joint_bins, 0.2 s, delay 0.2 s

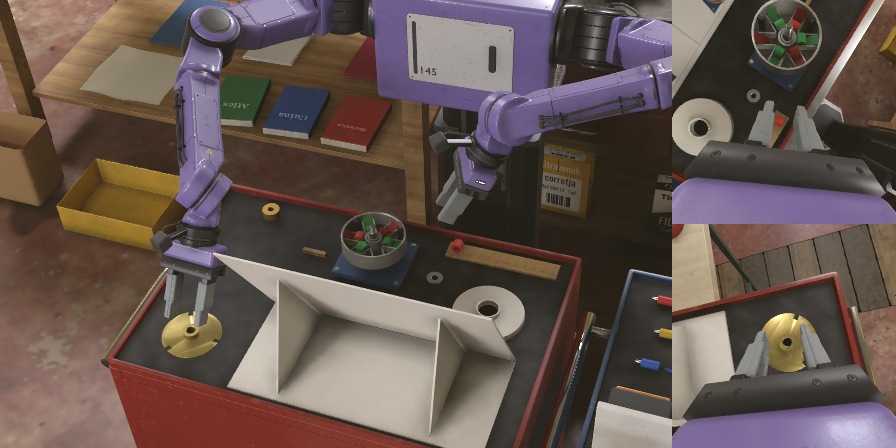R joints 106 38 60 70 72 56 26, 730 -293 55, 56 -4 -83, -7 -100 0, 45. L joints 125 50 63 127 91 58 -15, 424 62 106, 18 -44 -88, -93 -36 -1, 30. Torso joints 788. Base. Camera 1761 472 1403, -66 -31 -69, -35 93 -8

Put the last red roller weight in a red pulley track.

128 128 128 129 128 128 128 122 124 127 128 125 132 130 108 80 128 128 128 128
